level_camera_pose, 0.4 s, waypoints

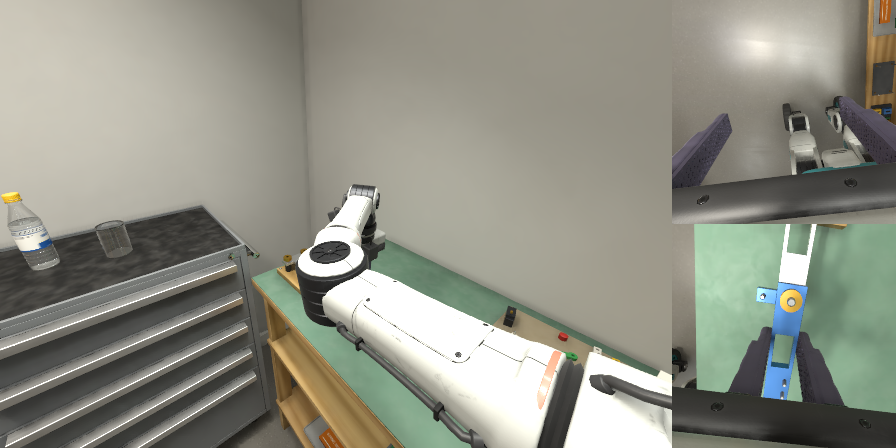R 54 469 581, -2 100 1, 78 0 63, 30. L -343 242 64, 0 100 0, 77 0 64, 128. Base. Head -40 25. Camera 561, 0 42 91, 100 0 0
R514617395498600501578500563030 L414560266500600500577500564128 B500500500 E500500

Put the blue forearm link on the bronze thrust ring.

R514617395498600501578500563045
